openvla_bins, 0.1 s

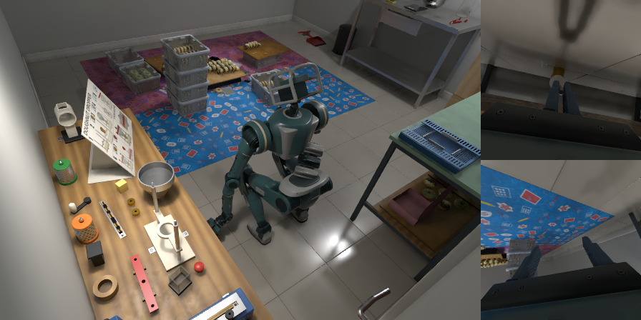R 102 -218 2374, -77 30 56, -28 64 -72, 80. L -240 491 1943, -75 66 -3, 56 60 -57, 9. Base. Camera 1790, 8 -73 -68

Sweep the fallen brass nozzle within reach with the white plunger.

128 128 128 128 128 128 186 128 128 128 128 128 128 1 128 117 128
